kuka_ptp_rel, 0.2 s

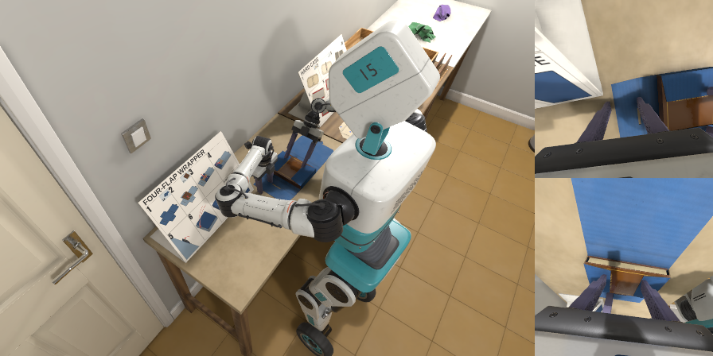R joints 61 54 -79 95 -74 61 -67, 441 -145 43, -6 59 -80, -99 -11 0, 80. L joints 72 19 -90 87 -106 80 -106, 459 35 15, 1 -6 -100, 9 -99 7, 60. Torso joints 381. Base. Camera -185 724 1207, 43 -47 -77, -74 -67 0

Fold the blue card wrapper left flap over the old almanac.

R: GRIP(79.7)
L: PTP_REL {A1 0.08, A2 -0.41, A3 0.04, A4 -0.30, A5 0.05, A6 0.10, A7 0.09}
